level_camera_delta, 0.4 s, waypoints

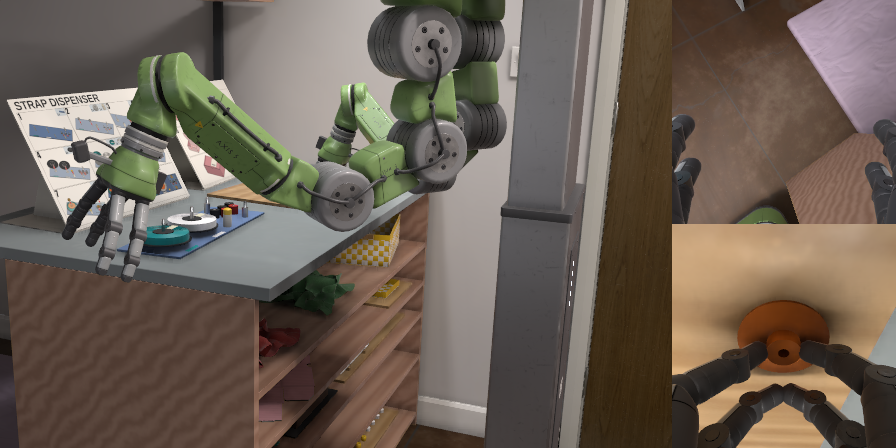R -28 417 1985, -32 94 13, -36 0 -93, 21, tips 19 -18 146, 18 19 146, -18 5 146, -18 -7 146. L -322 316 1073, -38 91 -17, -56 -8 83, 126, tips 18 74 147, 18 -74 147, -18 -74 147, -18 74 147. Base. Camera 449, 1 24 97, 100 -3 0

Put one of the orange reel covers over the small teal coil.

R475474466500499500484t500506498i500492498m500490495r500510496 L500500500500501500500 B500500500
